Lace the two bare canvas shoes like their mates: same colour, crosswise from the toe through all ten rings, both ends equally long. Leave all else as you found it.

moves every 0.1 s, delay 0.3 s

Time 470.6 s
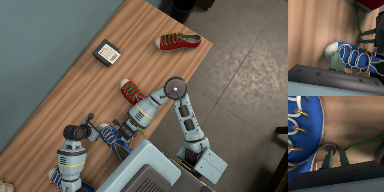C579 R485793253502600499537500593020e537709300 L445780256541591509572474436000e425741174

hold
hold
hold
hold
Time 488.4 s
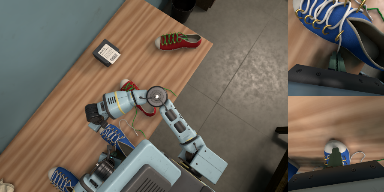C579 R448783261507597475557517581000e517721292 L462790222508596526595500468002e411746146

R501504499
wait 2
L501497498498498499500
L503492496497495498500
R501504499 L507486492495490496500
L509482489493487495500
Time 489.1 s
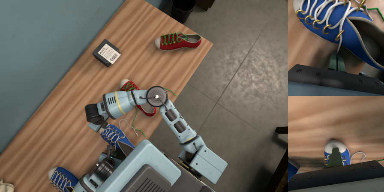C579 R448783260507597475557517581000e517721292 L462790222509596525595500469001e411746146

R501504498 L509481489493487495500
L509482489493488495500
L508485490495490496500
L508490491496493497500
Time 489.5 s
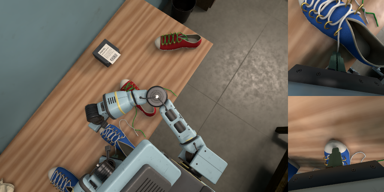C579 R448783261507597475557517581000e517721292 L465783218511598519598492484001e411743148

L508494491
L507497492499499499500
L507498493
L507498493
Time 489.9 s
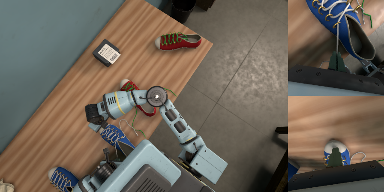C579 R448784260507597475557517581000e517721292 L469777213514598513599486498001e411740149

L507498492
L507498492e499495499
L507498493
L506498495
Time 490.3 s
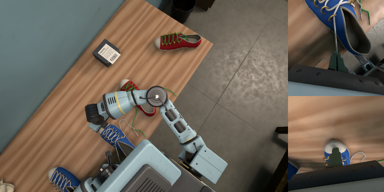C579 R448784260507597475557517581000e517721292 L472776210514598513599486499001e411739149

R501505499 L503499497
R501505499
R501504499
hold
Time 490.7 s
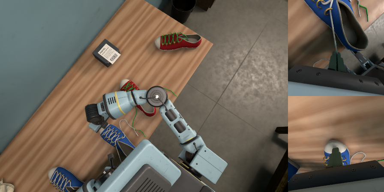C579 R448783260507596475557517581000e517721292 L475776208514598513599486499002e411738149

hold
L501500498
L502500497
L502500496
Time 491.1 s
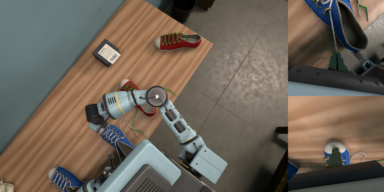C579 R448784260507596475557517581000e517721292 L475776207514598513599486499002e411738149

L501501496
L496504500501502501500
L491509504503505502500
L485515509505509503500
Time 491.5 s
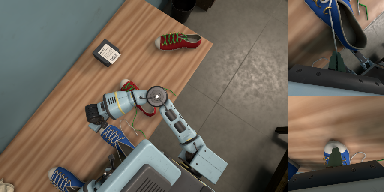C579 R448784260507596475557517581000e517721292 L476776206514598513599486499002e411738149

R500502500 L480520512505511504500
R500497501 L480520513505510504500
R500490503 L482518513506509504500
R501481507501500501500 L484517513506509504500
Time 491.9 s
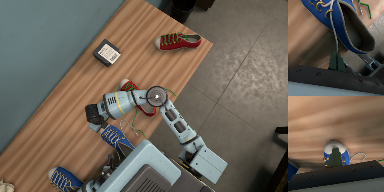C579 R448784260507596475557517581000e517721292 L472779208513598516599489490001e410740146

R503473510501500502540 L486515513505508504500
R508467513502500502500e514481505 L490512510503506503500
R513465516503500503500e520477507 L493508506502504502529
R515464517503500503500 L496503503502502501500
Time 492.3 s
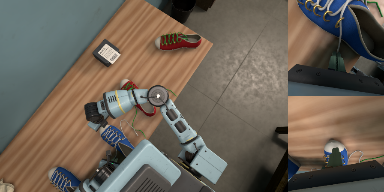C579 R449778262507597476557517581000e518720292 L463789215510597523596497473001e410745142

R515465517503500503500
R512471515503500503500
R509477511502500502500
R507484507501500501500
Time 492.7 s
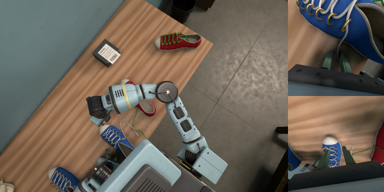C579 R454762269502598479556516581040e526711295 L460791217509596526595500468030e410747141

R504491504
R502496502
R500499501
hold
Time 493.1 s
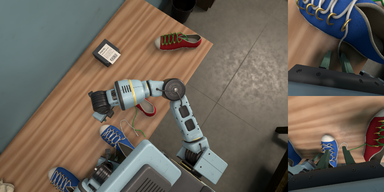C579 R458753273499598482555516582040e533707297 L461791217509596526595500468030e410747141

hold
L501494498500500500510
L502487496
L502481494
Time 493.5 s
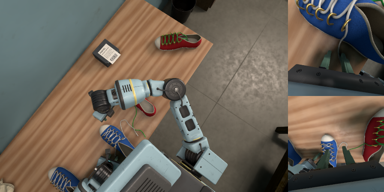C579 R458753274499598482555516582040e533706297 L461791217509596526595500468030e410747141

L501475494
L497465495
L493457495499500500500e497472498
L490456490498500501500e497469494
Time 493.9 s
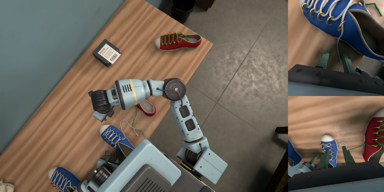C579 R458753274499598482555516582040e533706297 L461785215509596526595500468040e410744140

L487458485496500502500
L484461480495500502500
L482465477494500502500
L483472479494500502500
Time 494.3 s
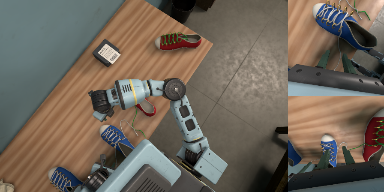C579 R458753274499598482555516582040e533706297 L458767211507597524595501468040e408733139

L487478483495500501500
L491485488497500501500
L494491493498499501500
L498496497
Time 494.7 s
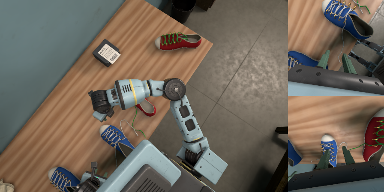C579 R458753274499598482555516582040e533706297 L451752202504599516595501468040e408724133

hold
hold
R503502497499501502487
R506505492496503503500
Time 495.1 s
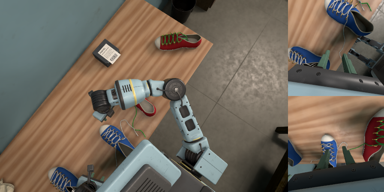C579 R458753274499598482556516582040e533706297 L449749199504599513595501469040e408721131

R511508486493505505500e521507510
R515511481490506507500e530510513
R518513478488507508500e534515514
R519514477487508508500e535518513
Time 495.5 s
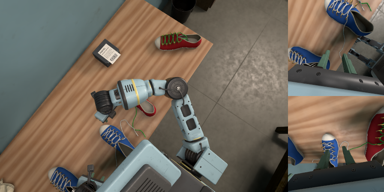C579 R460754271495597478557521579040e535708299 L449749199504599513595501469040e408721131

R519515477487508508500e536517511
R518514477488508509500
R518514477488508508500
R517513478488507508500
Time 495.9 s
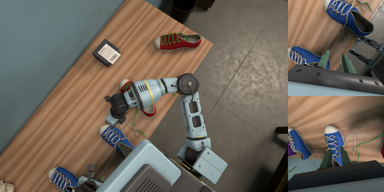C579 R468761261480591463562541567027e549713304 L449749199504599513595501469040e408722131

R515511481490506507500
R512509486492505506500
R508506490495503504500
R505504494497502502500
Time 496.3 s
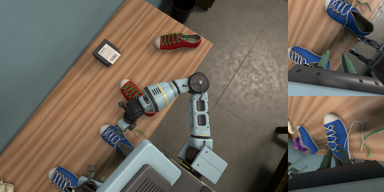C579 R476767251464579451562560551027e564721307 L449749199504599513595501469040e408721131

R502502497
hold
hold
R498504498
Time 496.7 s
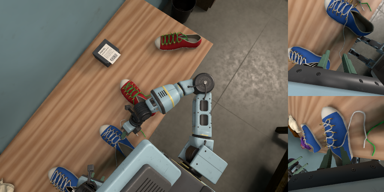C579 R479769247457574447561566543027e571725308 L449749199504599513595501469040e408721131

R496508495
R495509493
R494509493
R495508494
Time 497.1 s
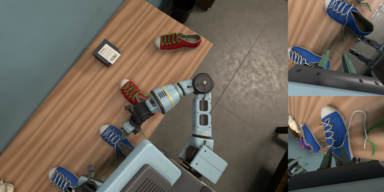C579 R478770246458574447561566543027e571726308 L449749199503599513595501469040e408721131

R497506496
R499503498
hold
hold
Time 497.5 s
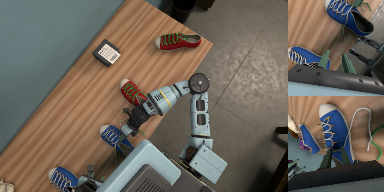C579 R476774243458574447561566543027e567727308 L449749199503599513595501469040e408721131

R500500500499500500473
hold
hold
hold
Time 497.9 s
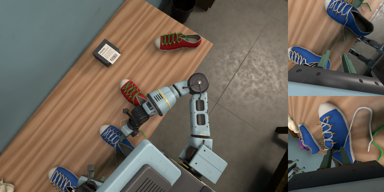C579 R476774243458574447561566543025e566727308 L449749199503599513595501469040e408721131

R497500502
R493499506e496496500
R488498511
R485498514
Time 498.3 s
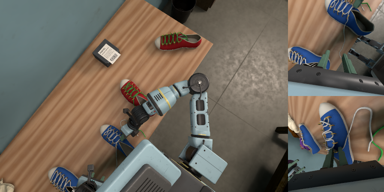C579 R476774243457573447561567543016e566727308 L449749199503599513595501469040e408721131

R483499515
R483499515
R486500513
R491500509
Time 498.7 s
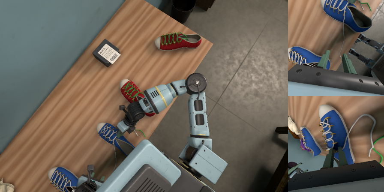C579 R471774247458573447561566543015e563727308 L449749199503599513595501469040e408721131

R495501505
R498500502
R500500501501500500512
hold
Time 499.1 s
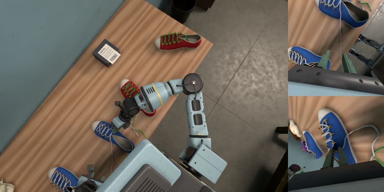C579 R465774253458573447561566543015e560728308 L449749199503599513595501469040e408721131

hold
hold
R502497502
R505491507
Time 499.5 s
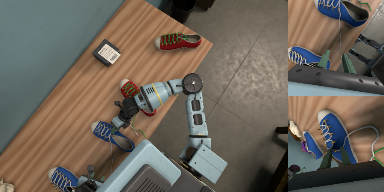C579 R465774253458574447561566543027e559728308 L449749199503599513595501469040e408721131

R508484514
R509478522e516492500
R508473531500500500513e517491500
R506470538e512494499
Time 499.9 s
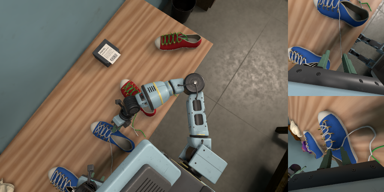C579 R466772255458574447561566543027e561727308 L449749199504599513595501469040e408721131

R505471538e509495498
R504475533e506494499
R503482525e504494499
R502488516e500498500
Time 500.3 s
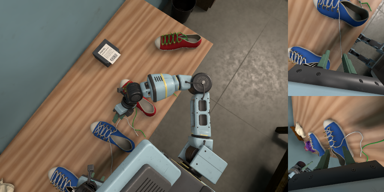C579 R469761267458574447561566543040e568725308 L449749199504599513595501469040e408722131

R501493509500500500500e499500500
Re501500500
hold
hold
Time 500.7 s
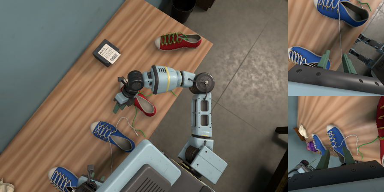C579 R471752279458574447561566543040e569723307 L449749199503599513595501469040e408721131

hold
hold
hold
hold
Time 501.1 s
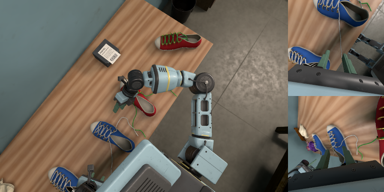C579 R471752280458573447561566543040e570723307 L449749199503599513595501469040e408721131

hold
hold
hold
hold
